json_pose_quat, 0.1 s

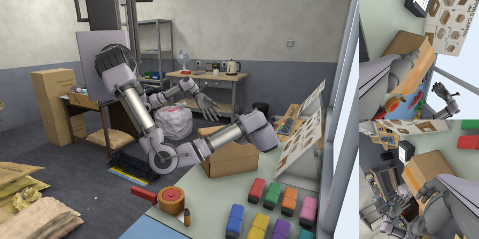R 504 -177 312, -21 94 27, 38 33 -87, 52, tips 15 13 124, 24 80 125, 5 80 125, -14 81 122, -35 80 109. L 476 136 312, -3 -96 27, -43 25 87, 29, tips 55 -104 74, 30 -143 97, 5 -154 102, -20 -145 98, -44 -122 86. Base. Camera 139 -975 646, 13 93 -35, 99 -16 -3
{"right": {"position": [0.504, -0.177, 0.312], "rotation": [0.791, -0.571, -0.200, -0.094], "gripper": 0.052, "thumb": [0.015, 0.013, 0.124], "index": [0.024, 0.080, 0.125], "middle": [0.005, 0.080, 0.125], "ring": [-0.014, 0.081, 0.122], "little": [-0.035, 0.080, 0.109]}, "left": {"position": [0.476, 0.136, 0.312], "rotation": [0.778, 0.588, -0.146, 0.167], "gripper": 0.029, "thumb": [0.055, -0.104, 0.074], "index": [0.030, -0.143, 0.097], "middle": [0.005, -0.154, 0.102], "ring": [-0.020, -0.145, 0.098], "little": [-0.044, -0.122, 0.086]}, "base": [0.000, 0.000, 0.000]}

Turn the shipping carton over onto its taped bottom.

{"right": {"position": [0.504, -0.178, 0.295], "rotation": [0.790, -0.572, -0.200, -0.094]}, "left": {"position": [0.476, 0.136, 0.295], "rotation": [0.777, 0.589, -0.146, 0.168], "thumb": [0.056, -0.105, 0.074], "index": [0.030, -0.144, 0.097], "little": [-0.044, -0.121, 0.086]}}
